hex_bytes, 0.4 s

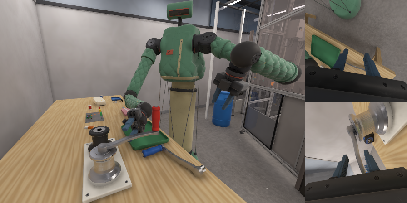R -96 252 486, -25 15 -96, 21 97 9, 42. L 288 153 573, -15 93 34, 53 36 -77, 42. Camera 394, 0 25 97, 100 0 0

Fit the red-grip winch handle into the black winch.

80E8189D18008018009E47FE7FF8008008008019E6
